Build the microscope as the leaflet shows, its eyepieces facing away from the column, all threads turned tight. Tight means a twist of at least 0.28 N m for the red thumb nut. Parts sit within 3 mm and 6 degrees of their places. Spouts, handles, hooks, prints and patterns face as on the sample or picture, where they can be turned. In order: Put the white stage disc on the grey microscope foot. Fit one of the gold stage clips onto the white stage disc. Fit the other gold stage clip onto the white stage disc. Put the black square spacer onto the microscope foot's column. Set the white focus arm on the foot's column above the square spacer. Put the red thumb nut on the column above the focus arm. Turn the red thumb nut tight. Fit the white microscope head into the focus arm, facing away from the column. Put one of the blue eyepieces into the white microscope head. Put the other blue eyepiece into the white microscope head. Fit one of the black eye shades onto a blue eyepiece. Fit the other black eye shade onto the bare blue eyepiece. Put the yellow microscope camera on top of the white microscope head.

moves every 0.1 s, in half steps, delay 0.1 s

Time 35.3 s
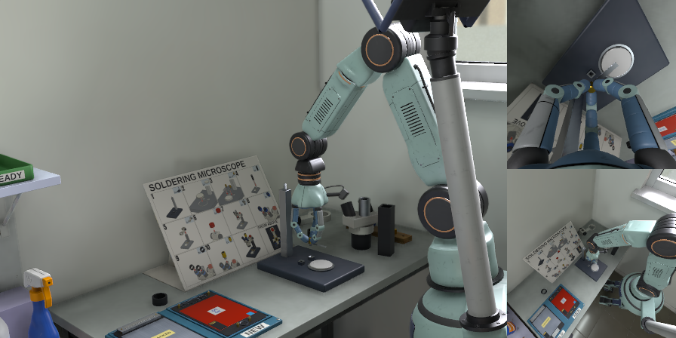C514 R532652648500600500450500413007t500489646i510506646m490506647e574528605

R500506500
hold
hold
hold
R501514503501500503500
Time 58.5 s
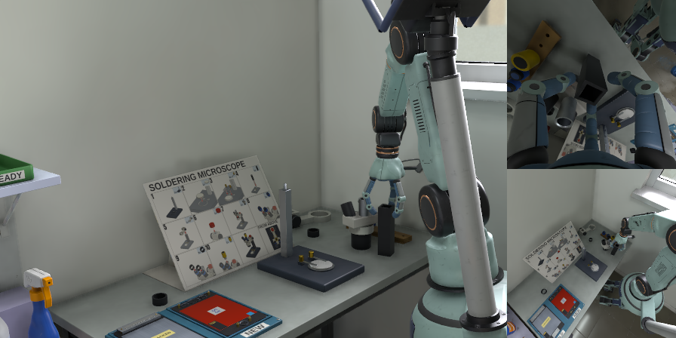C514 R586640667500600500449500414055t500465647i531518647m470517647e588523601

Rt500506500i495497500m505497500
Rt500506500i495497500m505497500
Rt500506500i495497500m505497500
Rt500506500i494497500m501499500
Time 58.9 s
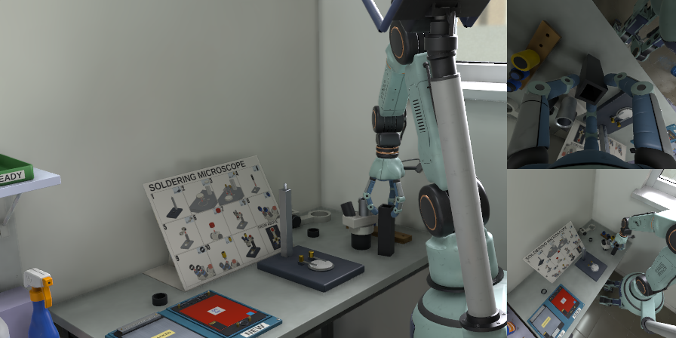C514 R586640667500600500449500414040t500473647i525514647m475514647e588523601

Rt500505498i492496497m508496497
Rt500515493i480489489m521489489
Rt500523488i470482481m532482480
Rt500526486i467481478m535481477
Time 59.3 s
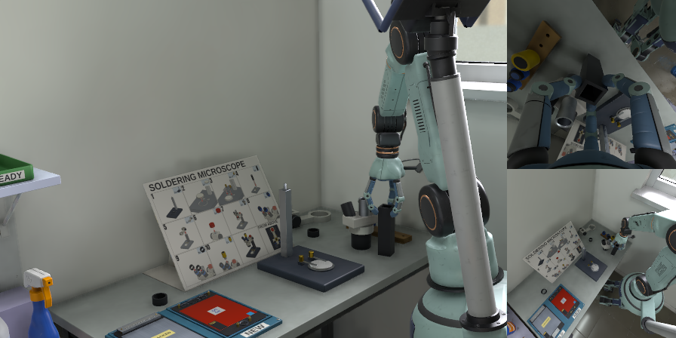C514 R586640667500600500449500414035t500476646i523513647m476513647e588523601

Ri468482479m534482478
Rt500524487m533482479
Ri467483479
Rt500523488
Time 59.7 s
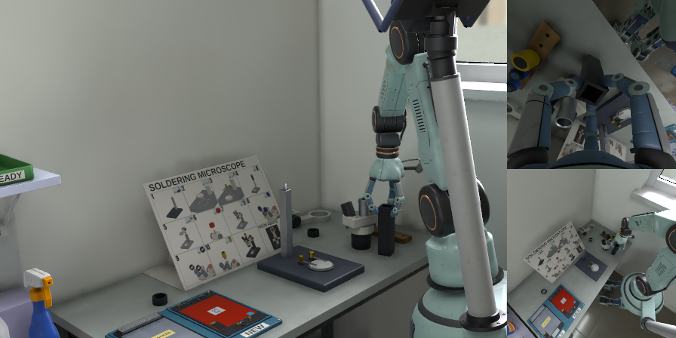C514 R586640667500600500449500414034t500477645i523512646m477513646e588523601

hold
R500498500
R496484499
R489466494
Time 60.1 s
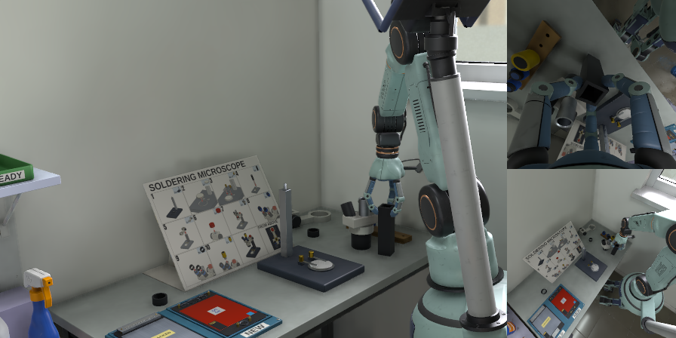C514 R586639667500600500449500414034t500477645i523513646m477513646e588523600

R472446483500504500500
R455434472500506500500
R445424464500506500500
R439418462500508500500
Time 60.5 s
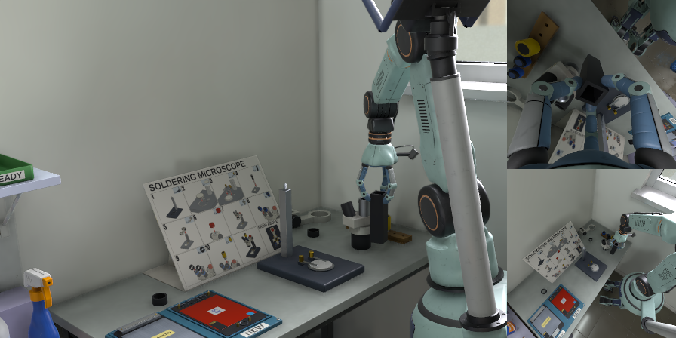C514 R578626662500600500446500416034t500477645i522513646m477513646e590521587

R436414461500508500500
R436416461497508501500
R434420465497508501500
R430422470497508501500
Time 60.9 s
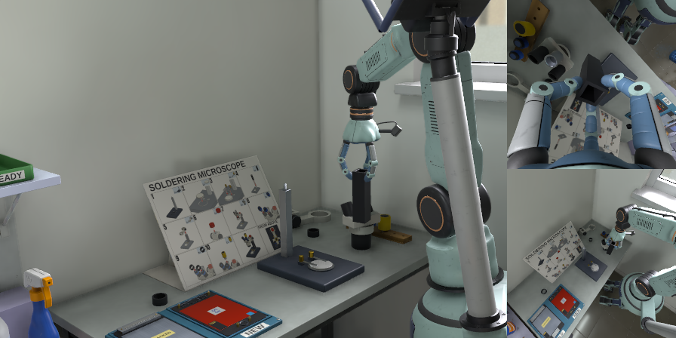C514 R564607654500600501440501420034t500477645i522513646m477513646e596521577

R424422476497508501500i467483479m534483479
R418424484497508501500
R412430495499508502500
R407436504499508502500
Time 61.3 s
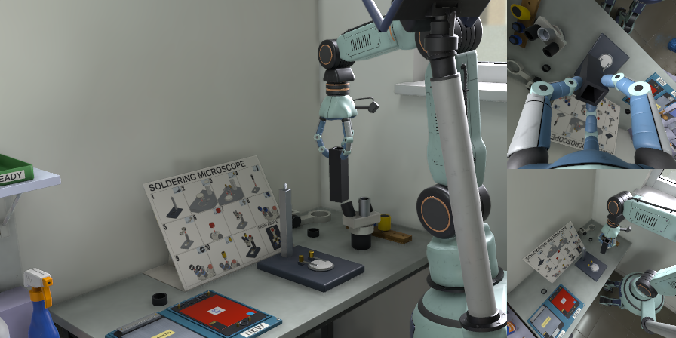C514 R547591650500600500436500423034t500477645i523513646m477513646e597520581

R403446513497508501500
R402452523497508501500i466484478
R402458527499508502500
R409464528499508502500
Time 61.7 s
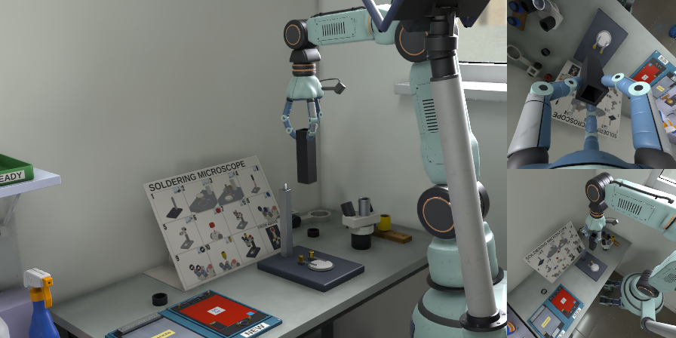C514 R526580654500600499431500428034t500478645i522513646m477513646e587522594

R423472524499506502500
R443484521499504502500
R470498512
R490508503
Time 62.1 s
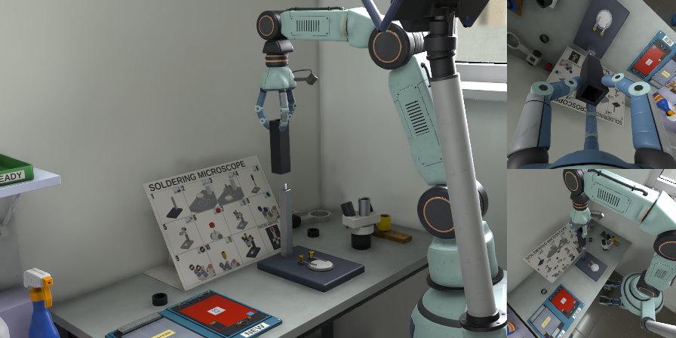C514 R514576658500600499429499430034t500478645i522513646m477513646e578526602

R498510499
R500506500
R500502500
hold
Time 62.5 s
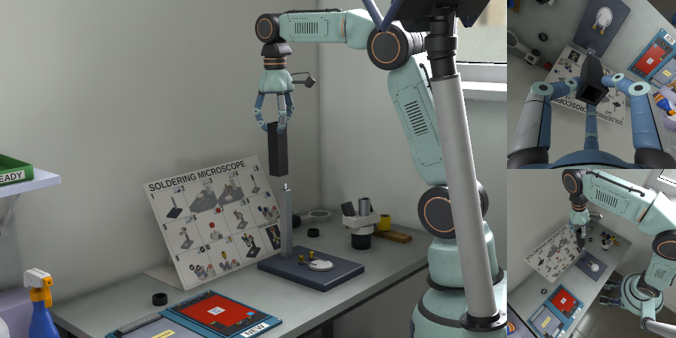C514 R513578658500600499429499430034t500478645i522513646m477513646e577526602

hold
R515512495
R526528493501498503500
R522536491
R510538495500500500500
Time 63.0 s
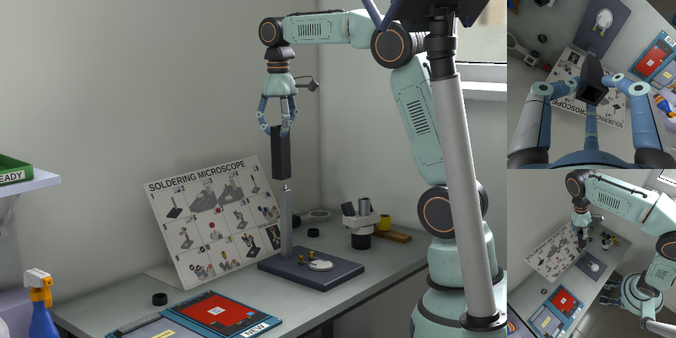C514 R516582657498600499429498429034t500478645i522513646m477513646e581524599

R503534499
R500528500
R500534500i465485478m535484479
R502544501
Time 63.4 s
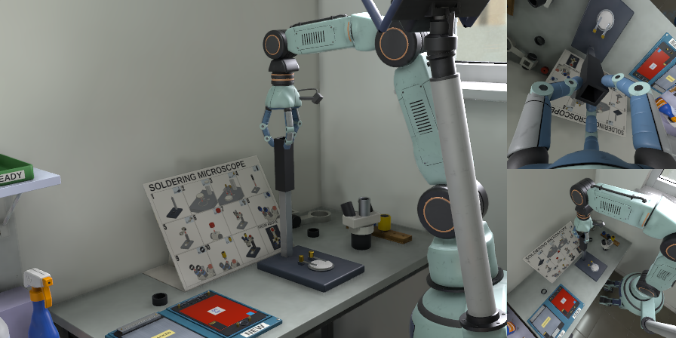C514 R517589657499600499429499429034t500478645i522513646m477513646e581524599

R500560500
R501570498
R501576498
R500576500
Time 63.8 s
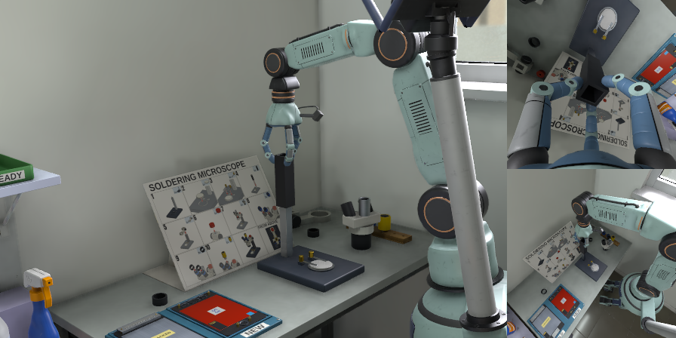C514 R517601657499600499429498429034t500478645i522514646m477513646e580525600

R502578501
R503578499
R501574498t500521490m535484478
R501574498
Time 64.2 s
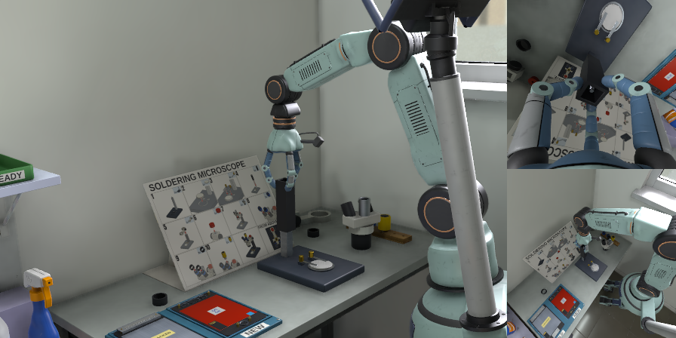C514 R517618657499600499429498429034t500478645i522514646m477513646e577526602

R503564499
R503552499
R501534498
R501522498
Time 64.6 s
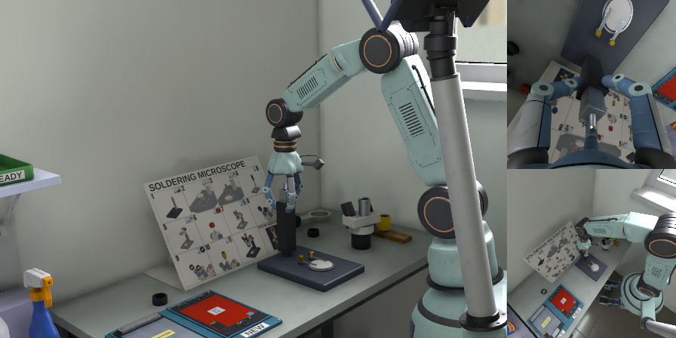C514 R517633657499600499429498429034t500478645i522514646m477513646e572529606

R501510498
hold
hold
R500500500500500500500
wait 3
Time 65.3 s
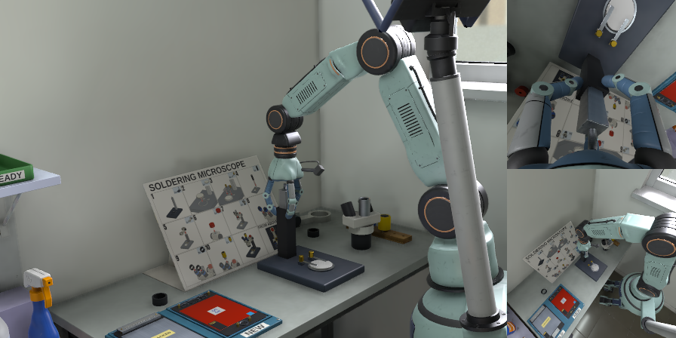C514 R517635657498600499430498429036t500477645i523514647m476514647e572529607

Ri465484477m536484477
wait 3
Rt500515493i474488486m526488486
Rt500504498i492496497m508496497
Rt500499500i501501500m499501500
Rt500497500i503502500m498502500
Rt500495500i504502500m496502500
Rt500482501i514508500m487508500
Ri512507500m487508500
Rt500489501i508504500m492505500
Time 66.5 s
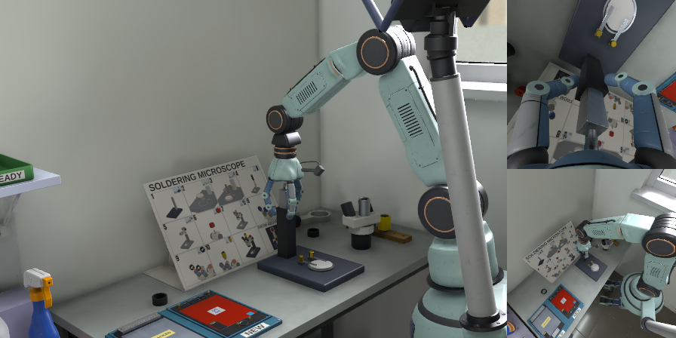C514 R517635657498600499429498429057t500465646i531519647m468518647e572529607

Rm498501500
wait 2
Rm501500500
R500496500
R500482500
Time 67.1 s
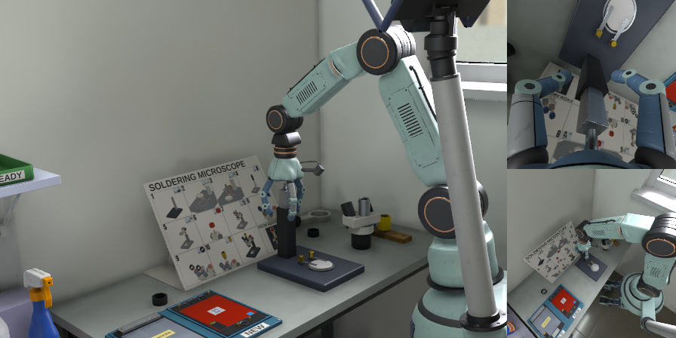C514 R517635657498600499429498429068t500458647i536521647m463521647e572529606

R500468500
R503458499
R501454498
R500448500
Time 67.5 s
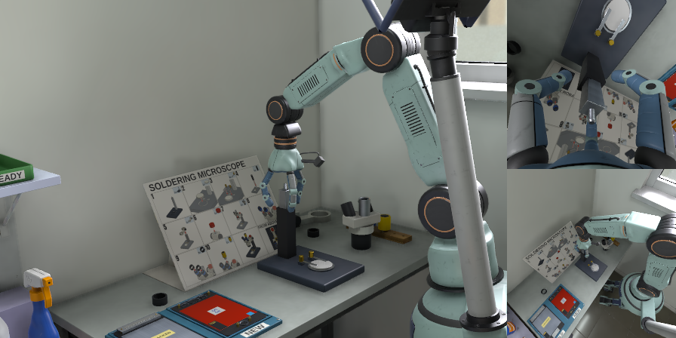C514 R517626657498600500429498429068t500458647i536521647m464521647e575527604

R500444504
R501436520500502500500
R501436537500508500500
R504462559500526500500
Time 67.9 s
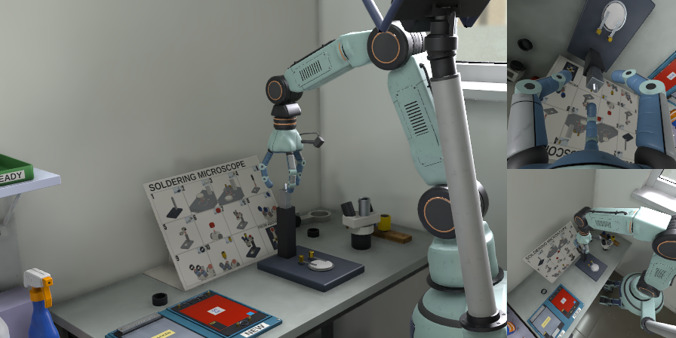C514 R517614660498600500428498430068t500458647i536521647m464521647e577526602

R508496576499542502500
R510514593499550502500
R510522600501550503500
R509530602501548503500
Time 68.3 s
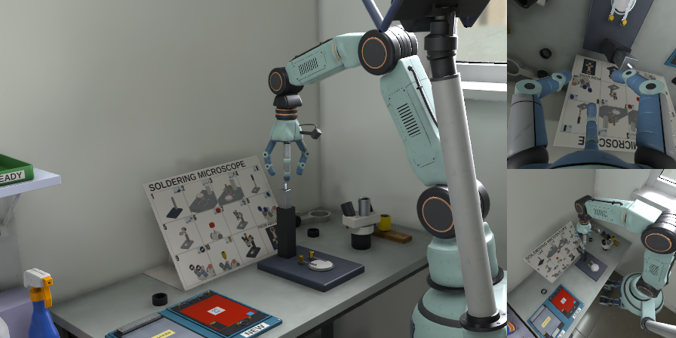C514 R519614680497600500409497460068t500458647i536521647m464521647e572531613

R510536600501546503500
R510540600503548503500
R510544600503550503500
R509548595503550503500
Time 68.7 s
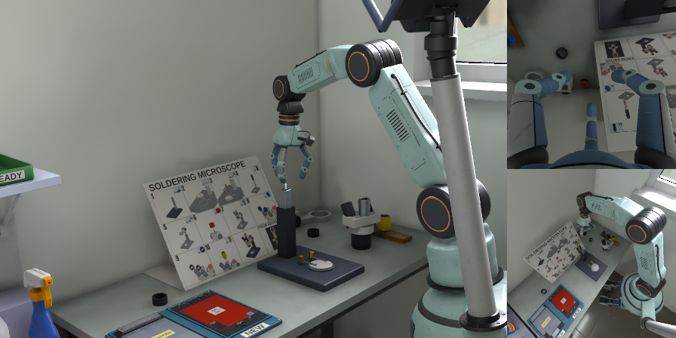C514 R521622701495600502400495495068t500458647i536521647m464521647e568540628

R510552593501550503500
R509554591501548503500
R508556588503548503500
R507552579503546503500
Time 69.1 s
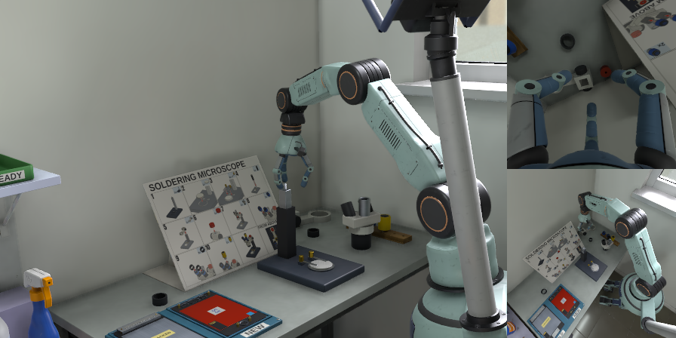C514 R523632719494600504404494527068t500458647i536521647m464521647e565550640

R505548566503542503500
R503546544501524503500
R502544524502508501500
R501532509
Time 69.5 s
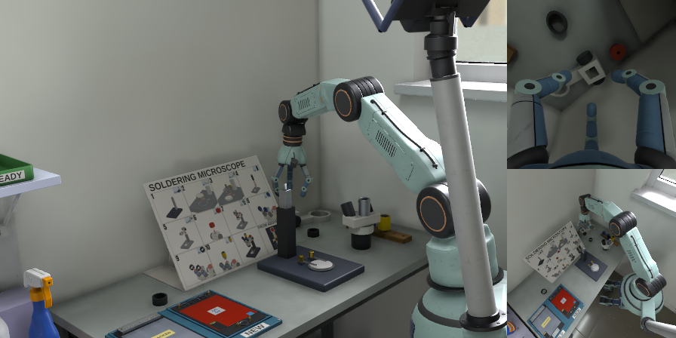C514 R524642732494600506413492549068t500458647i536521647m464521647e564562651

R499518502
R498508499
R500504500
R500502500
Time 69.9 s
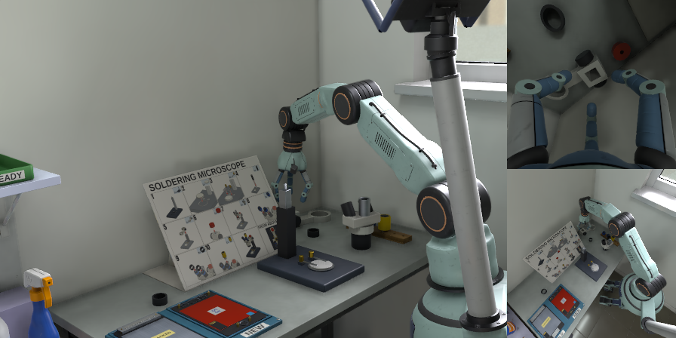C514 R524646732494600506413492549068t500458647i536521647m464521647e564564652

hold
hold
R497518503
R493538508500498500500
R493552506
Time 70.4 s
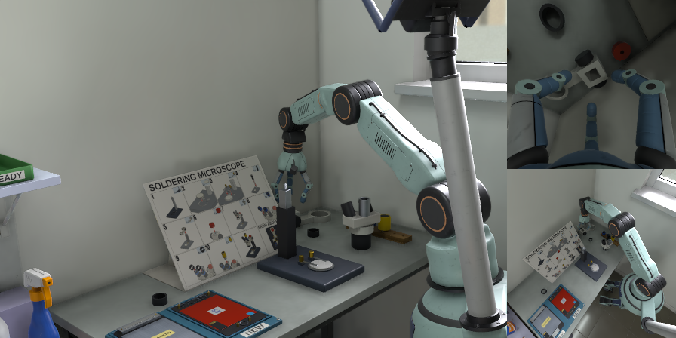C514 R524649733494600507413492549068t500458647i536521647m464521647e563567654

R497552503
R500544500
R500530500
R500516500
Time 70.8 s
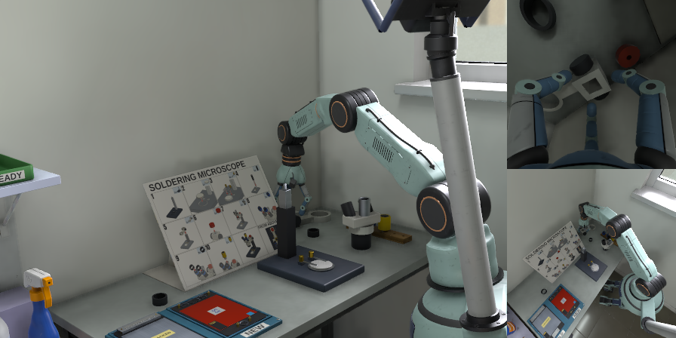C514 R523659734494600506413492548068t500458647i536521647m464521647e562570655

hold
hold
hold
Rt500505500i496497500m504497500
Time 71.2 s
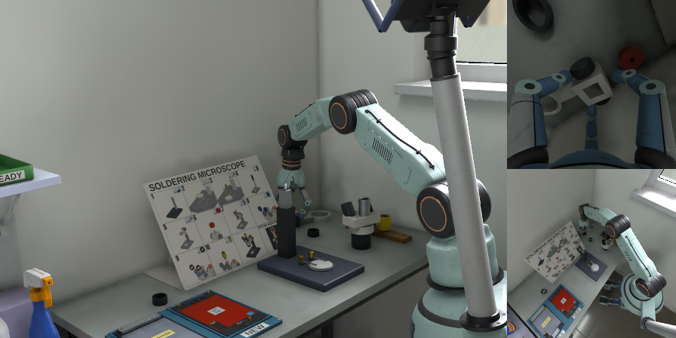C514 R523660734494600506413492548068t500458647i536521647m464521647e562571656

hold
Rt500505500i495497500m505497500
Rt500506500i495498500m505497500
Rt500506500i495498500m500500499
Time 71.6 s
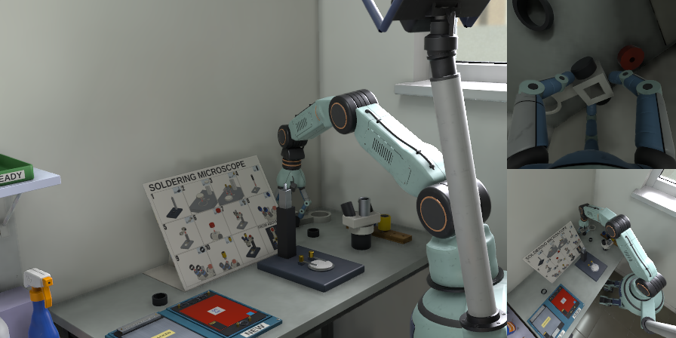C514 R523660734494600507413492548059t500463647i532518647m467519647e562571656

Rt500506500i495497500m499500500
Rt500506498i492495498m509495498
Rt500518493i478486490m526485490
Rt500529487i465479479m539478479
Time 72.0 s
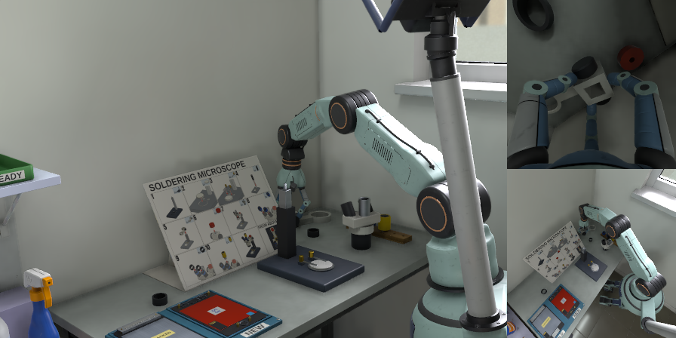C514 R523660734494600506413492548053t500467647i529517647m468518647e562571655

Rt500531485i461478475m541477475
hold
Rm539477476
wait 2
R501482498
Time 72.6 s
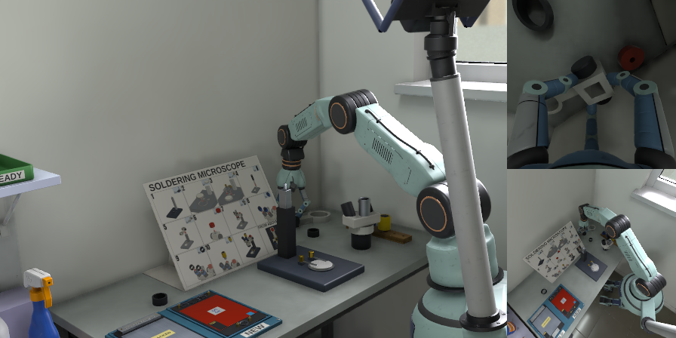C514 R523660734494600507413492548050t500469646i529516646m470518646e562571655

R501462492497500501500
R501436481
R504416467500502500500i463480477m540478476
R502412449501516498500
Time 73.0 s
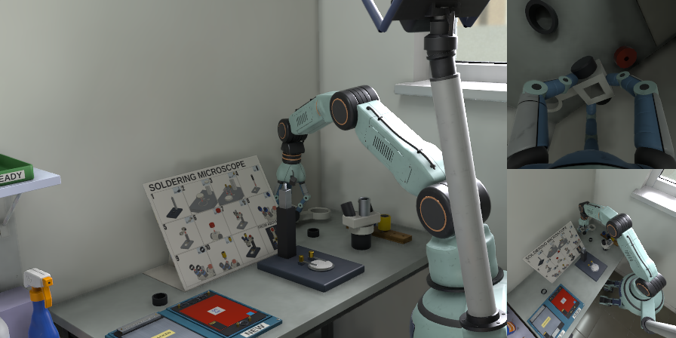C514 R523653732494600506413492548050t500469646i528516646m469517647e563566653

R501422434499532497500
R498428420500544496500
R497430411500548496500
R498430408498548495500
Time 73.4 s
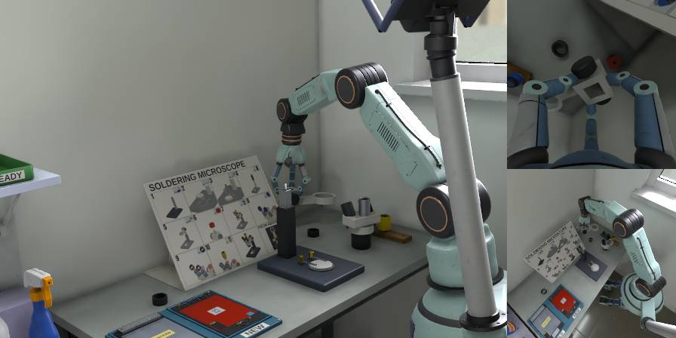C514 R523636718496600507425492565050t500469646i528516646m469517647e565550640

R498430408498546495500
R498432409500546496500
R498432408498548495500
R498432408498548495500
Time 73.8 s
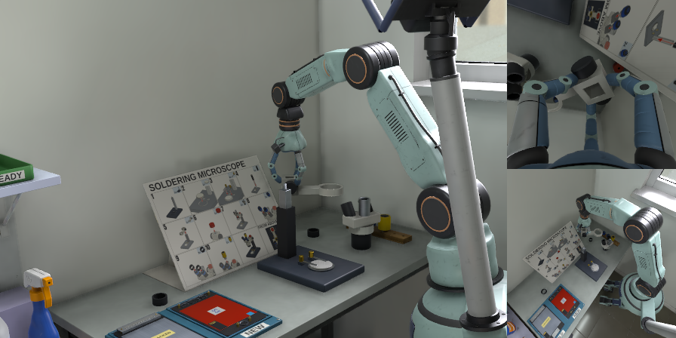C514 R523622699501600507452494587050t500469646i528516646m469517647e568537624

R498432409498548495500
R498432409498548495500i462481478m540479476
R498430408498548495500
R498432409500546496500
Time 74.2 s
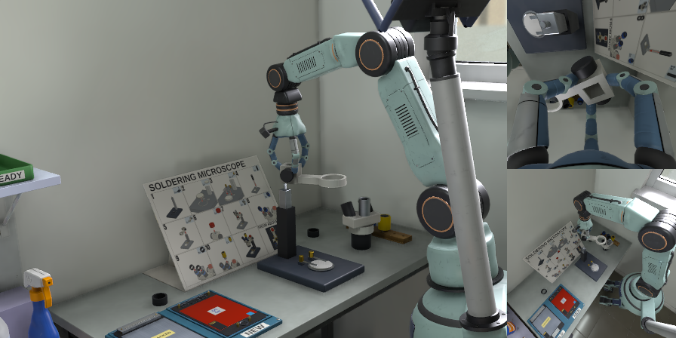C514 R523608679506600505486496599050t500469646i528516646m469517647e573529610

R497436411499546497500
R498452431497536497500
R498470454497526497500
R498490478499514497500
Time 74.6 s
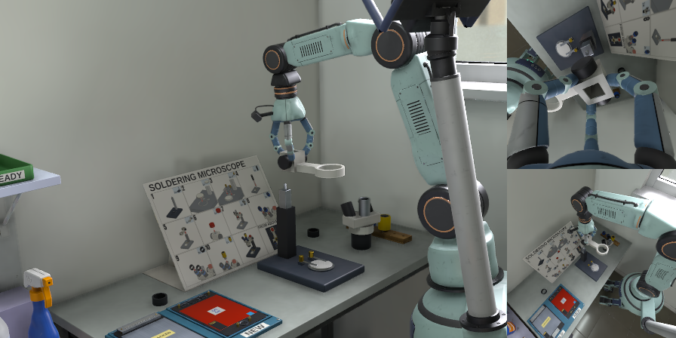C514 R523595659509600502519496598050t500469646i527516646m469517647e580525600

R500504489
R500508496498500499500
R500504500m541480476
hold
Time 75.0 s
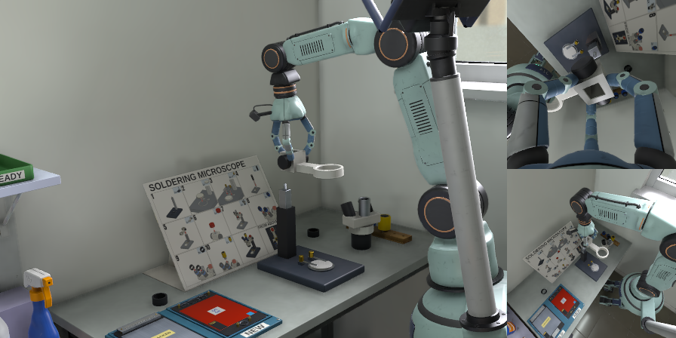C514 R523595657510600502523496597050t500469646i527516646m469517647e580525599

hold
hold
R487512495500498500500
R475530493501498503500
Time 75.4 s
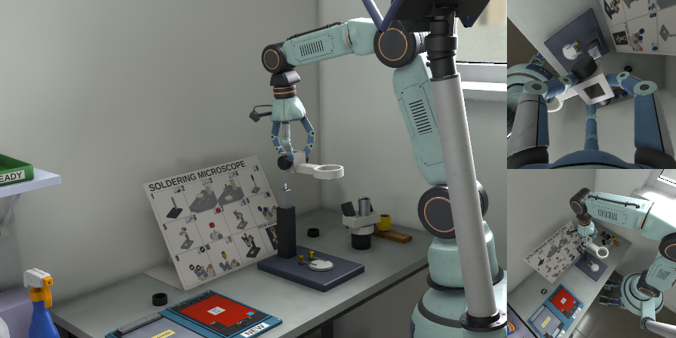C514 R522597657509600502523496597050t500469646i528516646m469517647e580525599

R473542492503496503500
R477546493503496503500
R489538496502498501500
R498530499
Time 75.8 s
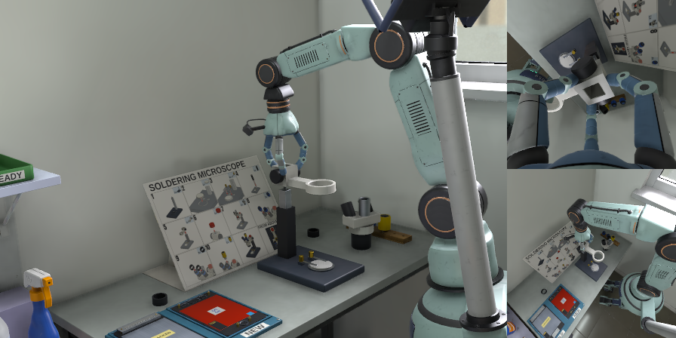C514 R517606656508600504521495598050t500469646i528516646m469518647e578526601

R500524500
R500524500
R501530498
R501536498
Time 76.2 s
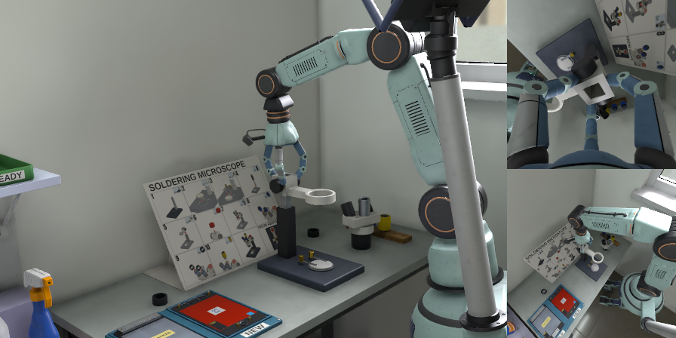C514 R517613656508600504521495598050t500469646i528516646m469518647e576526601

R501536498
R500532500
R500526500
R501518498i462482478m541480475
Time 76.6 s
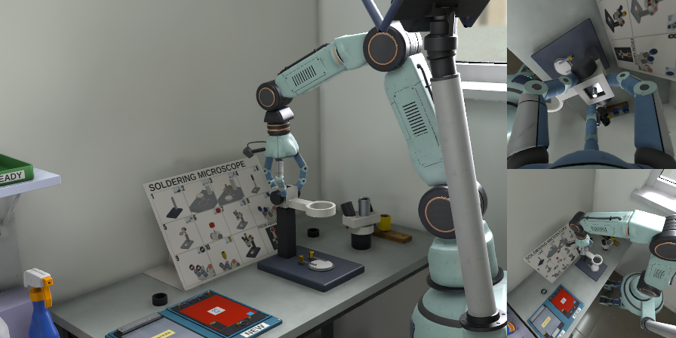C514 R517619656508600504521495598050t500469646i528516646m469518647e575527603

R501508498
hold
hold
R500498500
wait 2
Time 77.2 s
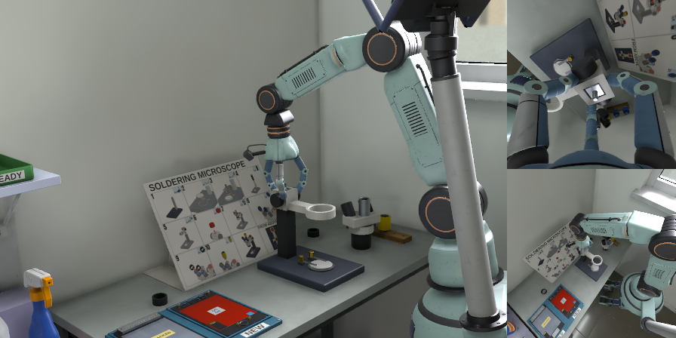C514 R517620656508600504521495598050t500470646i527517646m469518647e574527603

hold
Rt499528487m542480475
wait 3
R500500500500500500500t500520492i472486487m531485485
R500504500t500506498i491496497m510495497
R500506500t500499500i501501500m499501500
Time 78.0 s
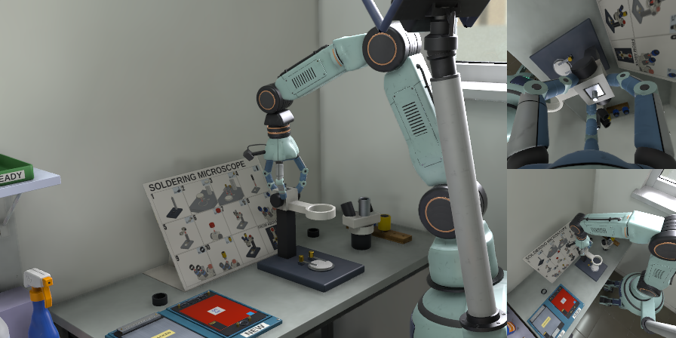C514 R517620656507600504521494598050t500469646i528517646m469518647e575527603

Rt500497500i502501500m497501500
R500506500t500494500i504502500m496502500
Rt500492501i506502501m496502500
Rt500492501i505502501
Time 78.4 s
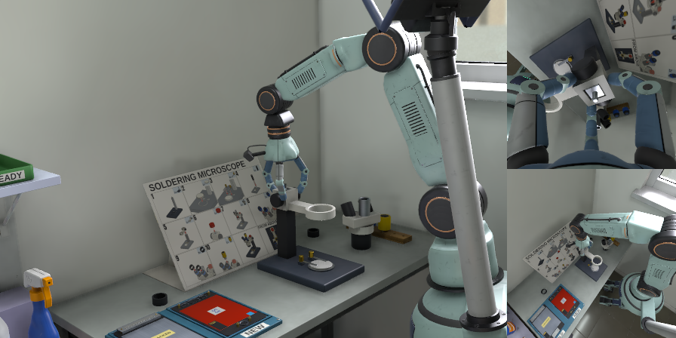C514 R517621656508600504521495598061t500463646i532519646m465520647e574527603

Rm500499500
Rt500499500m501499500
hold
R500496500
R500482500
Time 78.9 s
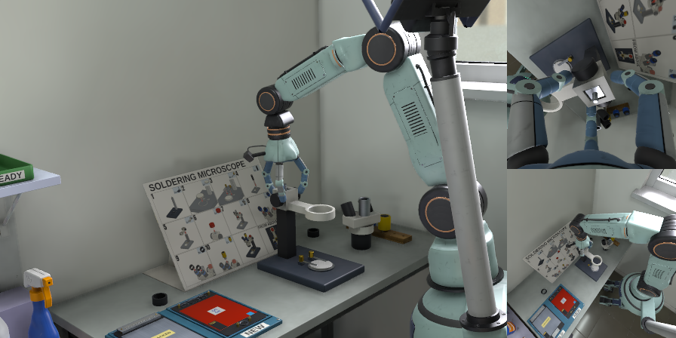C514 R517621656508600504521495598066t500459646i535520647m465520647e574527603

R501464503
R502446507
R500440513500496500500
R499462519498478499500
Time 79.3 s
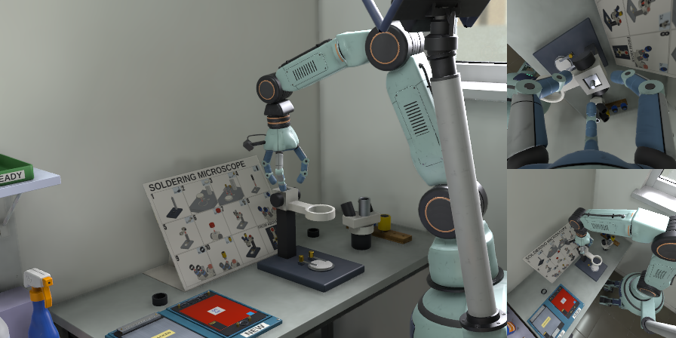C514 R517611657507600504520494598065t500459646i535520647m465520647e576526602

R500492528498460499500
R501510537498452499500
R500516540498448499500
R501518543498446499500
